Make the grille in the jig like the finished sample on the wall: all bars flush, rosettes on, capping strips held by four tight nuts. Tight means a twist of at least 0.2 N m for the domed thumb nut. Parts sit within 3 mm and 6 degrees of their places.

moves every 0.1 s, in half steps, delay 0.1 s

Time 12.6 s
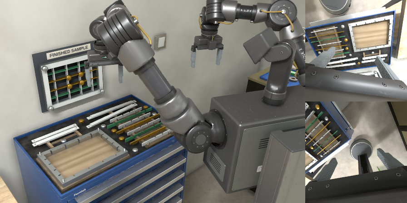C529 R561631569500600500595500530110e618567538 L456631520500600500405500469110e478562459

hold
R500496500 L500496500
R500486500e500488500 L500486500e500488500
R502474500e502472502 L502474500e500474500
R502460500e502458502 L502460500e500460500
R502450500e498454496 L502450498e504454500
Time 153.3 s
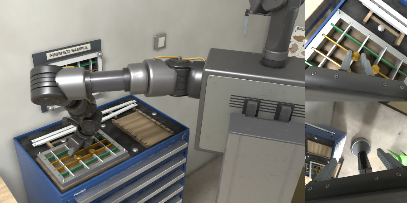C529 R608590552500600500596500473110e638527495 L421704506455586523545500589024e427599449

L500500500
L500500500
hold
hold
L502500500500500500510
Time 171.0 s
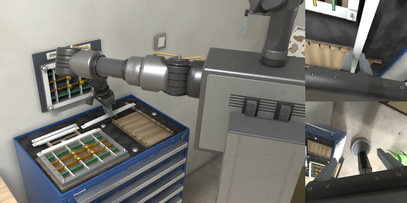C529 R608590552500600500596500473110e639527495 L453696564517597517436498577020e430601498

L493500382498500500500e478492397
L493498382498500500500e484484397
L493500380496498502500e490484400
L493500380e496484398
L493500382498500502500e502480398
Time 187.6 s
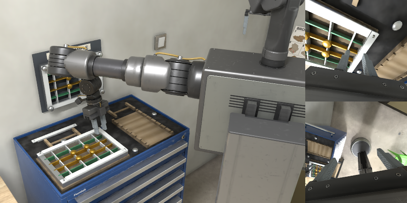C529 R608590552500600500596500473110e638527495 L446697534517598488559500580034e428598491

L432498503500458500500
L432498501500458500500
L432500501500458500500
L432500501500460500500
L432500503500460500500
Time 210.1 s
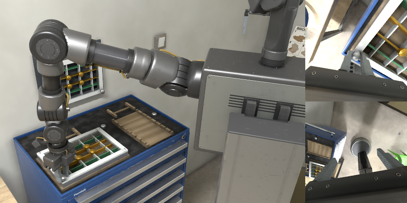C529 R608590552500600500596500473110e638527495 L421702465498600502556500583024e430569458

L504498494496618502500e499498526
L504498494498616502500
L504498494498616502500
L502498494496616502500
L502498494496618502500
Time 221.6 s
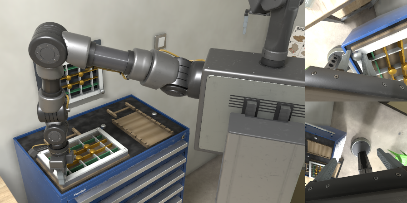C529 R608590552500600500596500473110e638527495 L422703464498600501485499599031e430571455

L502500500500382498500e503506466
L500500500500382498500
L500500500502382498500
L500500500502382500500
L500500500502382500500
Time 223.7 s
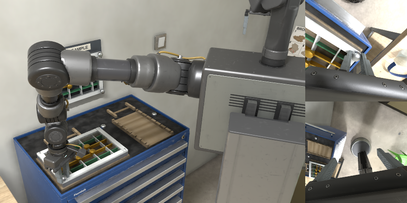C529 R608590552500600500596500473110e639527495 L422703465499600502456501410024e433578435

L500500498498606502500e495488524
L500500498498618502500
L502500498498618502500
L502500498496618502500
L502500498496620502500
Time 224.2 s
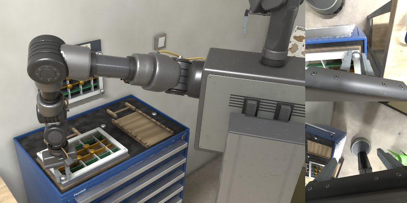C529 R608590552500600500596500473110e639527495 L422703464499600502405500470024e432575440

L502500498496618502500
L502500498498618502500e495494530
L504500498498618502500
L504500498498620502500
L504500498498618502500
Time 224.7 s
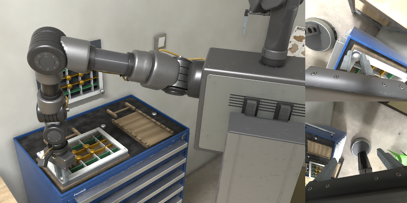C529 R608590552500600500596500473110e639527495 L421703464499600501418499557024e431572449

L504500498498618502500
L504500498498616502500e497498526
L504500498498618502500
L504500496498618500500
L504500496496620500500
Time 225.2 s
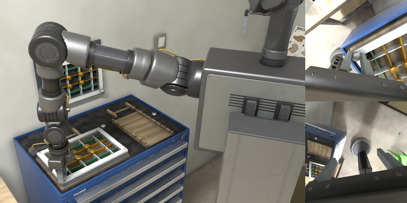C529 R608590552500600500596500473110e639527495 L421703465498600501514499599024e430571456

L504500496496618500500
L504500496496620502500e499500528
L504500494496618502500
L504498494496618502500
L504498494496616502500
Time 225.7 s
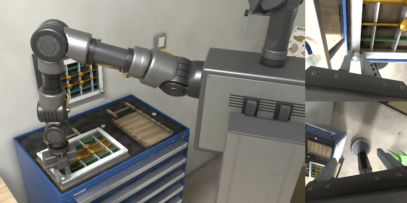C529 R608590552500600500596500473110e639527495 L421703465498600502592501540024e430570463

L502498494496618502500e499502526
L502498494498618502500
L502498494498618502500
L502498494498618502500
L502498496498592502500
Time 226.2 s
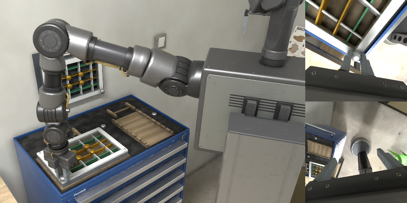C529 R608590552500600500596500473110e639527495 L422703465499600502583502445024e429571470

L500498496498548502500
hold
hold
hold
L500498496500500502510
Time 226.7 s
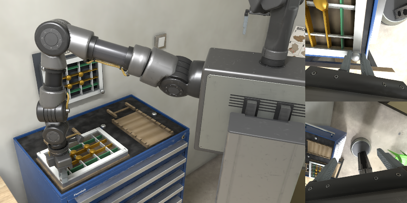C529 R608590552500600500596500473110e639527495 L422703465499600502554502416024e429571473

L500498496500500502507
hold
hold
L500500500500488500500e500498490
L500500500500450500500
L500500500500408500500
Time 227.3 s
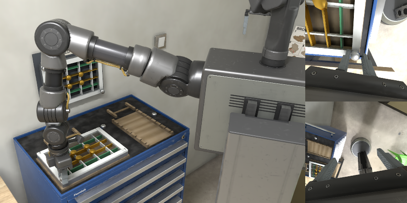C529 R608590552500600500596500473110e639527495 L422703464499600501555502417031e429571473

L500500500502386500500
L500500500502380498500e499498470
L502498500502382498500
L502498500502380500500
L502500498502382500500
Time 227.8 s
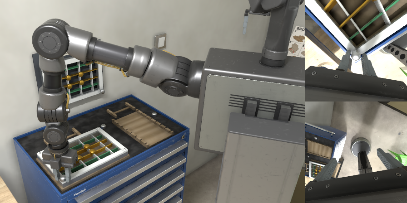C529 R608590552500600500596500473110e639527495 L422703464499600501600501492031e429570467

L500500500502382500500e501500470
L500500500502380498500
L500500500502382498500
L500498498500382498500
L500498500500380500500e503502468
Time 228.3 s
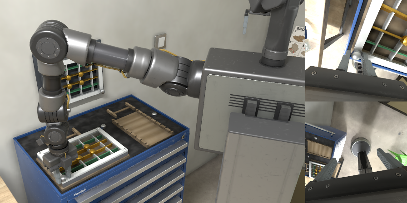C529 R608590552500600500596500473110e639527495 L422703464498600501560500580031e430570460

L500500500502380500500
L500500500502380500500
L500498500502382498500
L500498500502382498500
L500500500502382498500
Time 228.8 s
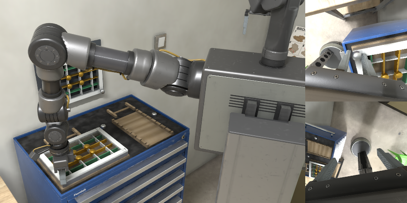C529 R608590552500600500596500473110e639527495 L422703464499600501462499593031e431571452

L502500500500380498500e503512466
L502500500500380498500
L500500500502382500500
L500500500502380500500
L500498500502382498500
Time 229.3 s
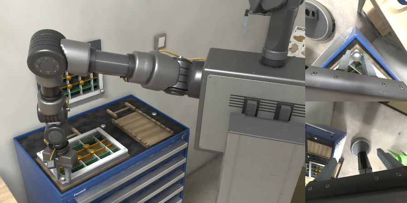C529 R608590552500600500596500473110e639527495 L422703464499600501401499517031e432574444

L502498500502380498500
L500500498500380498500
L502500500500380498500
L500500500502390500500e507518468
L500500500502430500500
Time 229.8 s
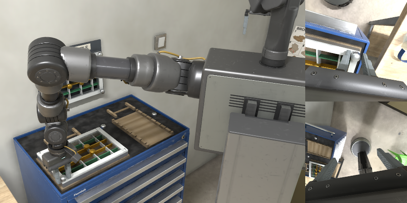C529 R608590552500600500596500473110e639527495 L422703464499600501434500425031e433577437

L500500500500472500500
hold
hold
L502500500500502500469
hold
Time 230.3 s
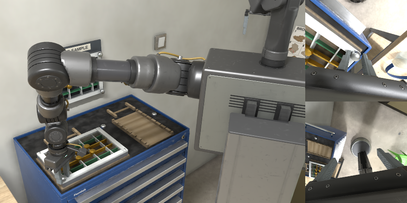C529 R608590552500600500596500473110e638527495 L422703464499600501461501408031e433579435

hold
hold
hold
L500498498500528500500
L500498498500572500500
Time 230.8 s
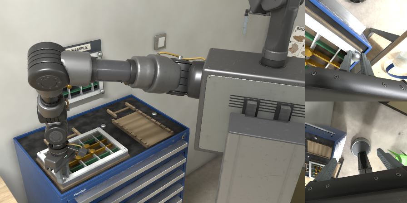C529 R608590552500600500596500473110e638527495 L422703465499600501460501408024e433579435

L500498498498606500500
L500498498498618502500
L500498498498620502500
L500498500498620502500e495486528
L502498500498620502500
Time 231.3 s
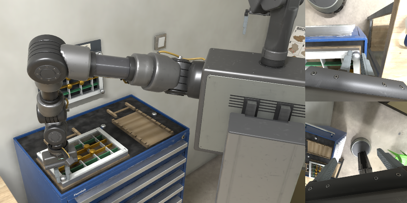C529 R608590552500600500596500473110e638527495 L422703464500600501406500465023e432575441

L502498500498620502500
L502498500498620502500
L504498498498618504500
L504498498498618504500
L504498498498620502500e497492528
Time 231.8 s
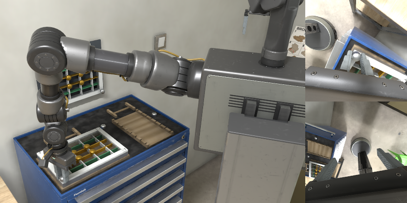C529 R608590552500600500596500473110e639527495 L421703464499600501422499562023e431572449

L504498498498620500500
L506498498498618500500
L506498498498620500500
L506498496496620502500
L506498496496620502500e499494528
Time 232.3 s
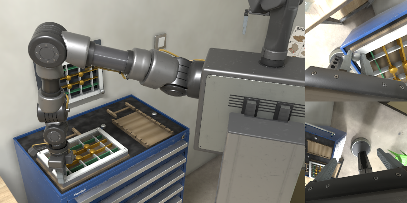C529 R607590552500600500596500473110e639527495 L421703465498600501512499599023e430571456

L506498496496618502500
L504498496496618500500
L504498494496620500500
L504498494498620500500
L504498494498620502500e499500524
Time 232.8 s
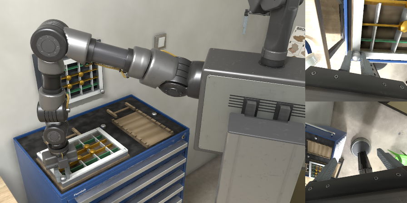C529 R608590552500600500596500473110e638527495 L421703465498600501586501551023e430570464

L502498494496618502500
L502498494496620504500
L502498494498620502500e499502524
L502498494498618502500
L500498494498590502500
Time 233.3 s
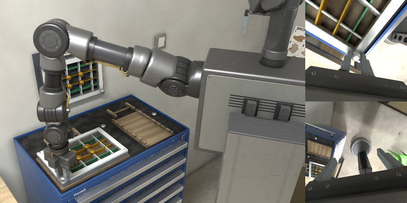C529 R608590552500600500596500473110e639527495 L422703465499600502583502444023e429571470

L500498494498546502500
hold
L500498496
hold
L500498496500500500510
L500498496500500500508
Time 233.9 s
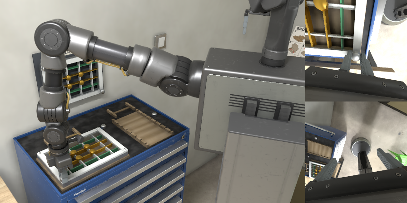C529 R608590552500600500596500473110e639527495 L422703465499600502554502416023e429571473

hold
hold
L500498498500490500500
L500500500500454500500
L500500500500416500500e501496478
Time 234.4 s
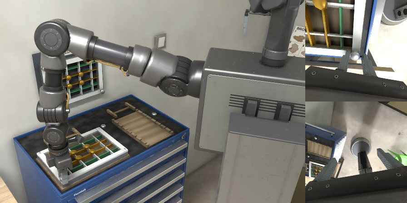C529 R608590552500600500596500473110e639527495 L422703464499600502555502417031e429571473

L500500500502394500500
L500498500502390500500
L500498498502390500500
L502500500502388498500
L502500500502390498500e501498472
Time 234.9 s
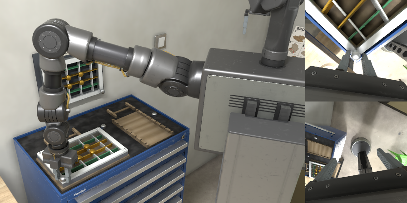C529 R608590552500600500596500473110e639527495 L422703464498600501597502475031e429570468

L500500502500388498500
L500498500500388500500
L500500498502388500500e501502472
L500500498502390500500
L500500500502390498500
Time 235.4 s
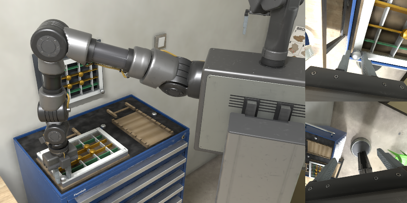C529 R608590552500600500596500473110e639527495 L422703464498600501570501571031e430570461

L500498500502390498500e501502470
L500500500500400498500
L500500500500434500500
L502500500
hold
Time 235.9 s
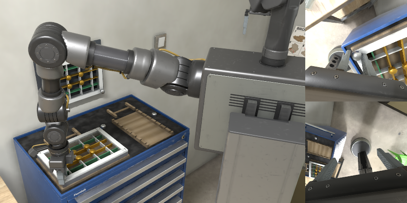C529 R608590552500600500596500473110e639527495 L422703464499600501494499600031e430571455

hold
L500500500500500500469
hold
hold
hold
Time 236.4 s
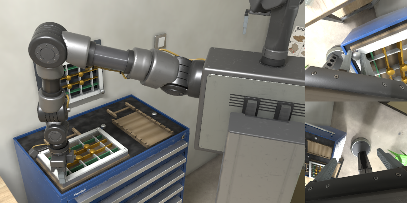C529 R608590552500600500596500473110e639527495 L422703465498600501492499600024e430571455

hold
L500500496498528500500
L500500496498572500500
L500500496498604502500e499496524
L500500498498614502500
L500500498496618502500
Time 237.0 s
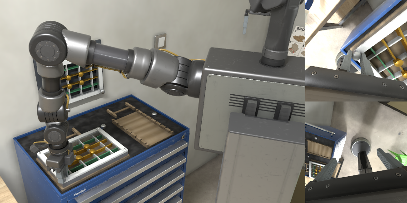C529 R608590552500600500596500473110e639527495 L422703465499600501521499598023e430570458

L500500498496616502500
L502500498498616502500e499500526
L502500498498616502500
L502500498498616502500
L502500498498616502500
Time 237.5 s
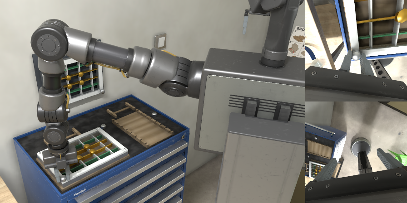C529 R608590552500600500596500473110e639527495 L422703465499600502593501536023e430570464

L502498498498616502500e499502524
L502498498496616502500
L502498498498616502500
L504498498498616502500e499506520
L504498498500588502500
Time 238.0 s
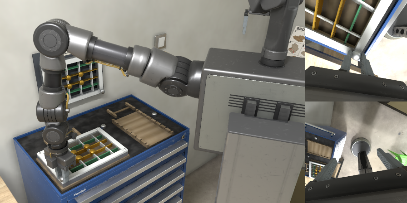C529 R608590552500600500596500473110e639527495 L421703465499600501575502433023e429571471

L504498498500544502500
hold
hold
L502498498500500500500
hold
hold
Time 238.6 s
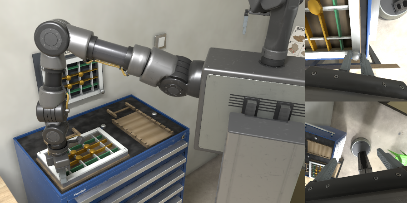C529 R608590552500600500596500473110e639527495 L421703465499600501543502410023e429571473

hold
hold
L500500500500500500500
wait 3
L500500498500500500510
L500500498500500500508
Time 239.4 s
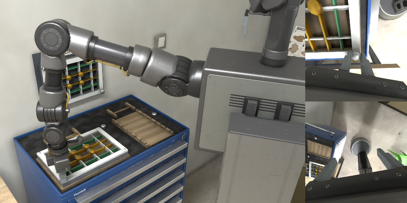C529 R608590552500600500596500473110e639527495 L421703465499600501542502409023e429571473

hold
hold
L502498500500486500500
L504498500500448500500
L504498500502412500500
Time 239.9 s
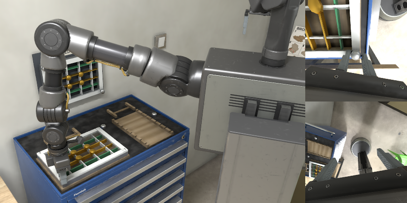C529 R608590552500600500596500473110e639527495 L421703464499600501545502411031e429571473

L502500500502392500500
L500500498502388500500e499500472
L500500498502388498500
L500498500502388498500
L500498500502390498500
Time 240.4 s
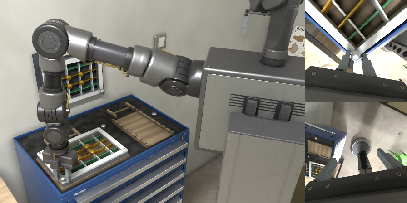C529 R608590552500600500596500473110e639527495 L422703464499600501599502484031e429570468

L502500500500388500500e501500472
L502500500500388500500
L500500500502388500500
L500498498502390500500
L500500498502390498500
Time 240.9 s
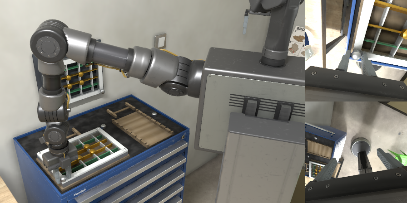C529 R608590552500600500596500473110e639527495 L422703464498600501570501571031e430570461

L500500500502390498500e503500470
L500500500500390498500
L500498502500390500500
L500498500500402500500
L502500500502440500500
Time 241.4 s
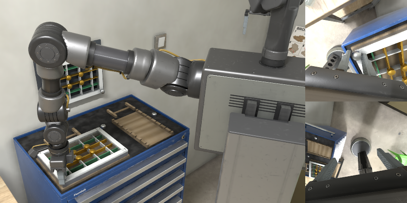C529 R608590552500600500596500473110e639527495 L422703464499600500483499599031e430571455

hold
L500500500500496500500
hold
hold
L502500500500502500469
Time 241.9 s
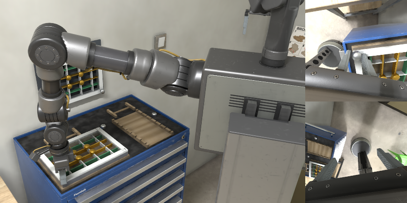C529 R608590552500600500596500473110e639527495 L422703464499600500466499594031e430571453

Le500502492
hold
hold
hold
L500498496498528500500
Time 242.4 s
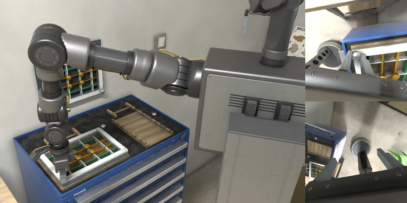C529 R608590552500600500596500473110e639527495 L422703465499600501466499594023e430571452

L500498496498566500500
L500498496498594502500
L500498496498602502500
L500498496498604502500
L500498496498604502500e499496524
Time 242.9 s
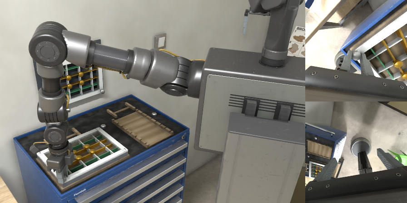C529 R608590552500600500596500473110e639527495 L422703465499600501519499598023e430571457

L500498496496602502500
L500498498496602502500
L500498498498588502500
L502498498498566502500
L502498498498550502500
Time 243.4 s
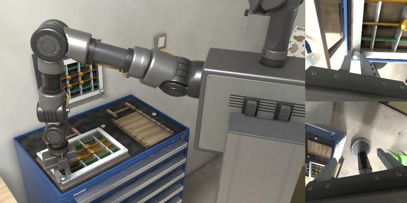C529 R608590552500600500596500473110e639527495 L422703465499600501589500546023e430570463

L502498498500544502500e500500504
L502498498500542502500
L502498498500542502500
L502498498498544502500
L502498498498544502500
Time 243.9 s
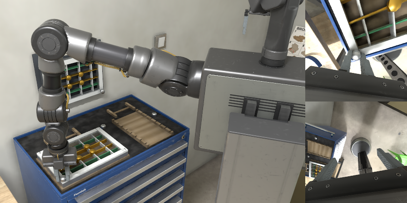C529 R608590552500600500596500473110e639527495 L422703465499600501600501510023e429570465

L502498498500544502500
L502498498500544502500
L502498498500536502500
L502498498500524502500
L502498498500518502500
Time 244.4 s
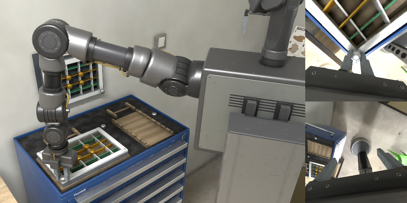C529 R608590552500600500596500473110e639527495 L422703465499600502597501477023e429570468

L502498498500516502500
L502498500500494500500
hold
hold
hold
